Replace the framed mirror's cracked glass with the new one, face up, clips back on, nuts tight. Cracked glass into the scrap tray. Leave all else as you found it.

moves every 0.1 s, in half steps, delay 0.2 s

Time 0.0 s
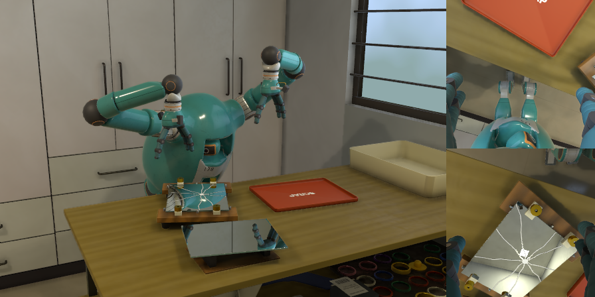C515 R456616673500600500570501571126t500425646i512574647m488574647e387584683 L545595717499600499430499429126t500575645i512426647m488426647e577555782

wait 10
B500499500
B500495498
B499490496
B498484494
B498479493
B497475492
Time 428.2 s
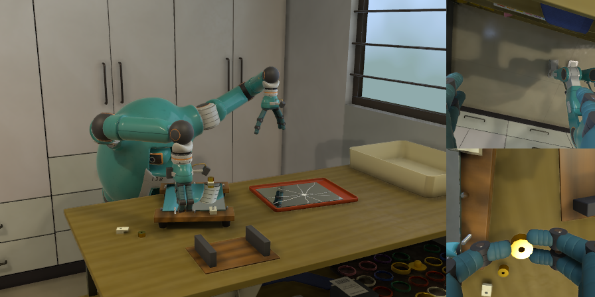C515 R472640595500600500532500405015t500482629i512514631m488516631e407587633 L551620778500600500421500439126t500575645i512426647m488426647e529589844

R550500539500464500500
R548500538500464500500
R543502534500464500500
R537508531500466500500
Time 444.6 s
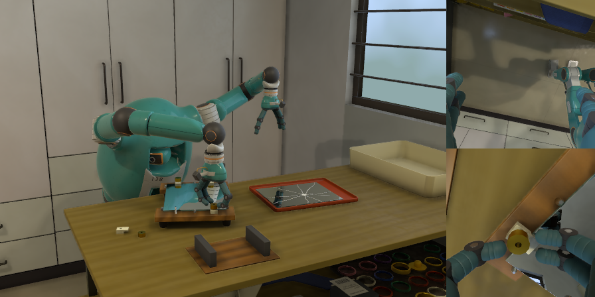C515 R493646615500600500419500558029t500477630i512523630m488523631e422584639 L551620778500600500421500439126t500575645i512426647m488426647e529589844

R500500500500388503500
R500500500500388503500
R500502500501388502500
R500500500501390502500
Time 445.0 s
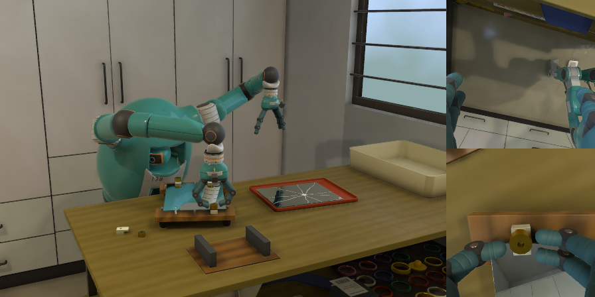C515 R493646615500600500402500479029t500477630i512523630m488523631e422586639 L551620778500600500421500439126t500575645i512426647m488426647e529589844

R500500500500388500500e496502498
R500500500500388500500
R500500500498388501500
R501500502500388503500
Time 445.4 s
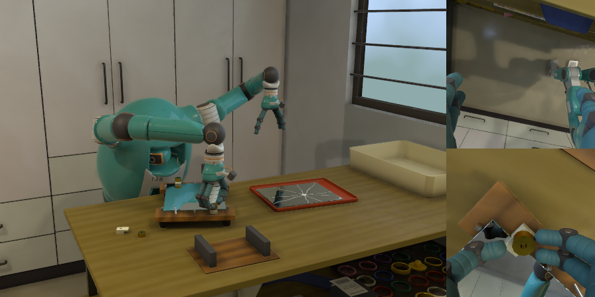C515 R493646615500600500449500414029t500477630i512523630m488523631e422587638 L551620778500600500421500439126t500575645i512426647m488426647e529589844

R498500501500388503500t500505500i500496500m500495499
R501500502501388502500i500495500
R500500500500394500500t500505500m500494500
R500502500500434500500t500503500i500495500m500495500
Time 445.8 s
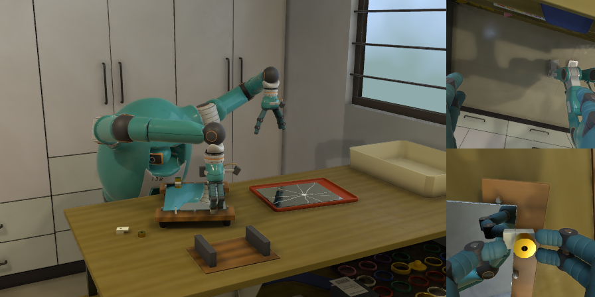C515 R493646615500600500529500404028t500477630i512522630m488522631e422589637 L551620778500600500421500439126t500575645i512426647m488426647e529589844

Rt500502500i500495500m500501500
Rt500502500
Rt500498499i500501500m500499499
Rt500503497i500497498m500493497
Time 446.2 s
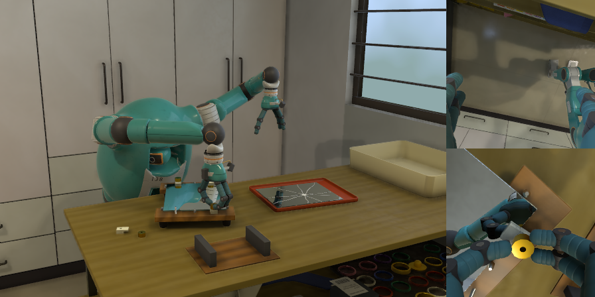C515 R493646615500600500572500430018t500482630i512516630m488518631e421590637 L551620778500600500421500439126t500575645i512426647m488426647e529589844

Rt500508495i500494496m500490496
R500500500500524500500t500507496i500494497m500492497
R498498501500568500500t500506496m500491496e504492502
R498498501500600500500t500507496i500495498m500490496
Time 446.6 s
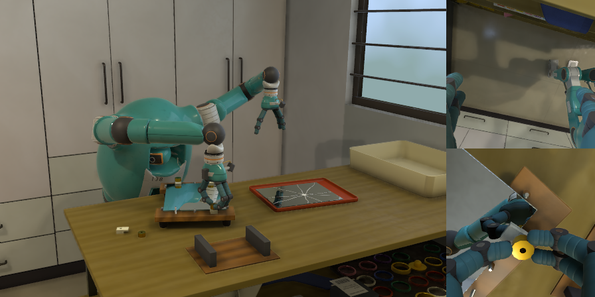C515 R493646615500600500571500430015t500484628i512514629m488518630e422590637 L551620778500600500421500439126t500575645i512426647m488426647e529589844

R498500501500612500500t500508496i500494497m500489495
R497500503500614497500t500509495i500493496m500488494
R497500503500612497500i500492496m500487494e497484503
R495500504502614499500
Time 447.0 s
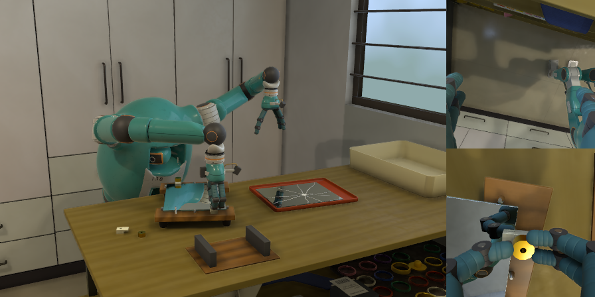C515 R494646615500600500516500401015t500484628i512514629m488519631e422589638 L552620778500600500421500439126t500575645i512426647m488426647e529588844

R495500504502614499500t500508495i500493496
R495500504502614499500m500488494
R498500504502614499500t500507496
R498500507500612500500i500494497
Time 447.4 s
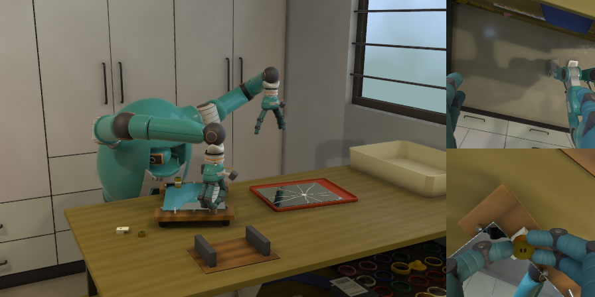C515 R494646615500600500438500421015t500484628i512514630m488519631e422587638 L551620778500600500421500439126t500575645i512426647m488426647e529589843

R498500507499614498500m500489495
R499498508500612497500
R501498507500612497500e501484504
R501498507502612499500
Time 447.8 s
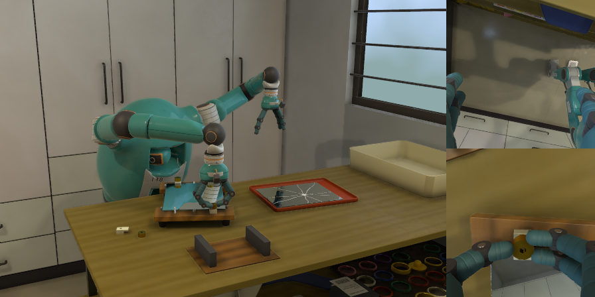C515 R493646614500600500400500493015t500484628i512514630m488518630e422586639 L551620778500600500421500439126t500575645i512426647m488426647e529589843

R504498507500612497500
R502498506500612497500
R504498505500614497500
R507498505500612497500t500507496i500495497e508484509
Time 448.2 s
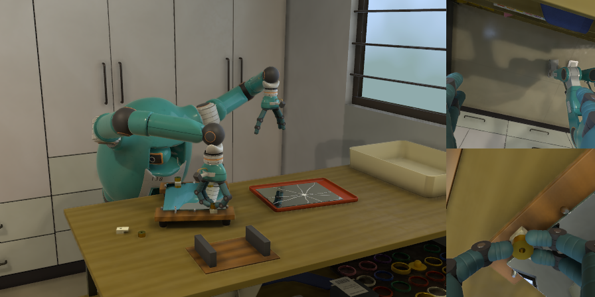C515 R493647615500600500427500568015t500484628i512513630m488518630e422583639 L551620778500600500421500439126t500575645i512426647m488426647e529589844

R507498505500614497500
R504498502499612498500m500490495
R506498500500614497500
R504498499500614497500
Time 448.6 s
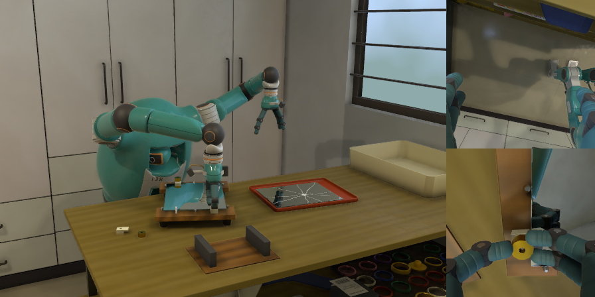C515 R493647615500600500501500600015t500484628i512513629m488518630e423581641 L551620778500600500421500439126t500575645i512426647m488426647e529589844

R506498498500612497500
R505498496499614498500
R506498495499614498500e512484514
R505498493499588498500t500504498i500498499m500495498
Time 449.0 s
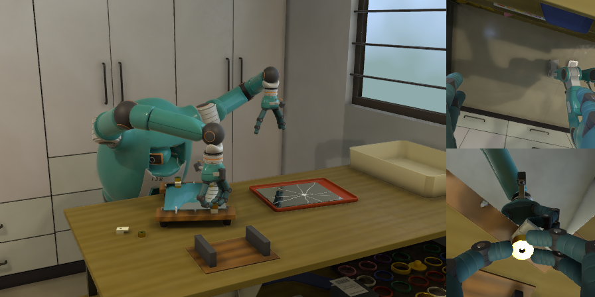C515 R493647616500600501574500567015t500483628i512513629m488518631e424578642 L551620778500600500421500439126t500575645i512426647m488426647e529589844

R503496492499546498500t500501500i500500501m500500501
Rt500498500i500502500m500502500
R500498494499502498500t500497500i500503500m500503500
Rt500496499i500504499m500504499
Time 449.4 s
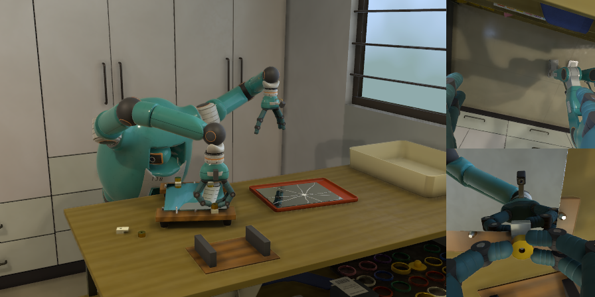C515 R493647616499600500599501513015t500483629i512513630m488518631e425576644 L551620778500600500421500439126t500575645i512426647m488426647e529589844

Rt500495501i500507500m500504500
Rt500496501i500508501m500502500
Ri500506501m500501500
Ri500502501
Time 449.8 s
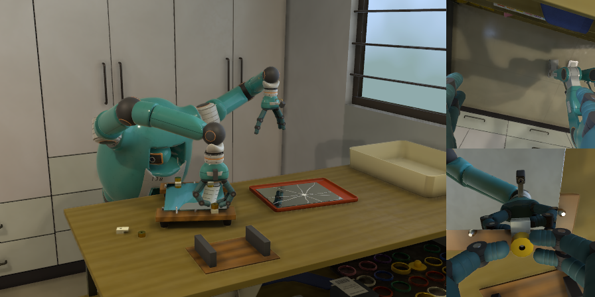C515 R493647615500600500599500512024t500479628i512518630m488521631e425576644 L551620778500600500421500439126t500575645i512426647m488426647e529589844

hold
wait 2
R501500504
R502500506
hold
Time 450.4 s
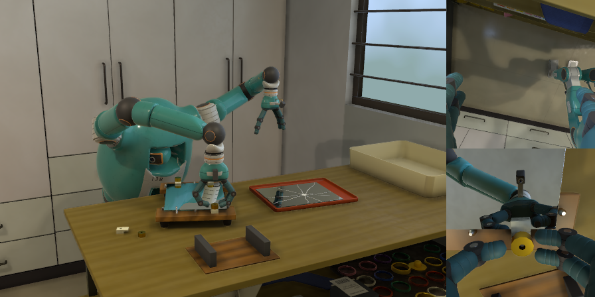C515 R493647615500600500599500512029t500476629i512522631m488522631e425576643 L551620778500600500421500439126t500575645i512426647m488426647e529589844

R501500502
R501500502
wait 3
R500500500500454500500
R500500500501408502500
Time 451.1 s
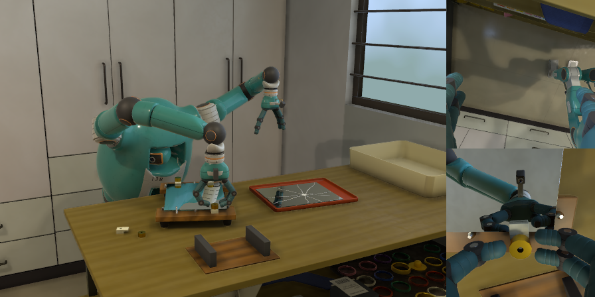C515 R494647616500600500599500512029t500476629i512522631m488522631e425576644 L551620778500600500421500439126t500575645i512426647m488426647e529589844

R499500498500390503500
R499500498500390503500
R500500500500388503500
R500502500500388503500
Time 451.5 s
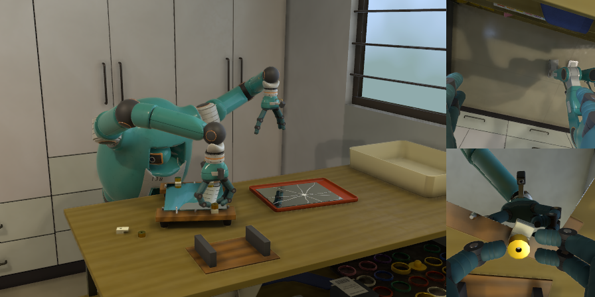C515 R494646616500600500579500561029t500476629i512522631m488522631e424578642 L551620778500600500421500439126t500575645i512426647m488426647e529589844

R500502500500388500500
R500500500501390502500
R500500500500388503500e499506498
R501500502498388501500
